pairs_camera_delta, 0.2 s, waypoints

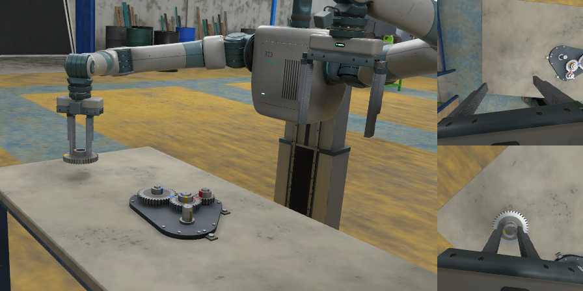R -423 15 1525, -6 96 26, 99 9 -8, 40. L 226 -43 967, -7 96 26, -80 -21 56, 128. Camera 1379, 7 -96 -26

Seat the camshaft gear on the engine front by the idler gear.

R: position x=+62 y=+0 z=-59 rotation rx=-1.0 ry=+15.9 rz=+4.3 grip=-10 | L: position x=+0 y=+1 z=+0
